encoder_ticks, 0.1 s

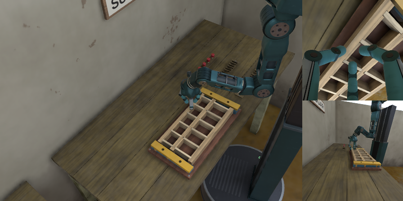R joints -18 -9 119 -18 -76 -156, 365 50 95, -5 -5 -100, -99 15 4, 30, tips 0 -23 152, 20 12 152, -20 12 152. Torso joints 842. Base. Camera 101 968 1260, 30 -57 -77, -92 -39 -7
1849,1941,3399,1840,1181,271,30,0,-23,152,20,12,152,-20,12,152,842,0,0,2048

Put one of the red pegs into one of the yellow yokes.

1966,1928,3410,1847,1191,258,29,0,-23,152,20,12,152,-20,12,153,842,0,0,2048
